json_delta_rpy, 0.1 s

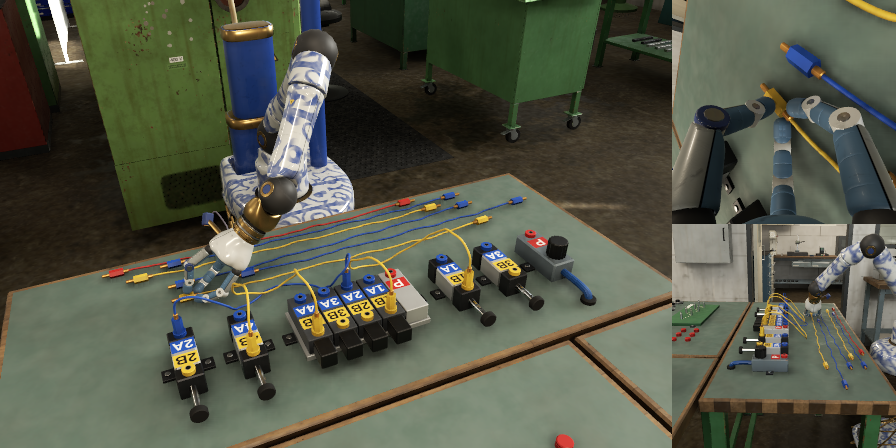R 474 -311 16, -1 -73 -69, 1 68 -73, 13, tips 0 -18 146, 12 5 146, -12 5 146. Base. Camera 1383 -368 701, -79 31 -53, 39 92 -3

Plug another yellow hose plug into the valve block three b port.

{"arm": {"grip": 0.00, "index": {"index_x": 0.6, "index_y": 0.8, "index_z": 1.1}, "middle": {"middle_x": -1.2, "middle_y": 1.2, "middle_z": 1.4}}}
